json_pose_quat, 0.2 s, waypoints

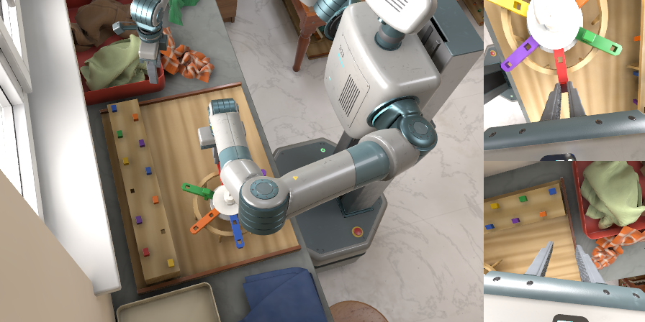R 612 -275 223, 0 0 -100, -36 -93 0, 52. L 482 13 118, 0 0 -100, 100 -6 0, 15. Base. Camera 717 677 1465, -20 -42 -89, -95 29 7
{"right": {"position": [0.612, -0.275, 0.223], "rotation": [0.001, -0.983, 0.183, 0.000], "gripper": 0.052}, "left": {"position": [0.482, 0.013, 0.118], "rotation": [0.000, -0.729, -0.684, 0.002], "gripper": 0.015}, "base": [0.000, 0.000, 0.000]}

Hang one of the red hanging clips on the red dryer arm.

{"right": {"position": [0.612, -0.274, 0.223], "rotation": [0.000, -0.983, 0.183, -0.001]}, "left": {"position": [0.482, 0.013, 0.116], "rotation": [0.002, -0.727, -0.687, 0.000], "gripper": 0.000}, "base": [0.000, 0.000, 0.001]}
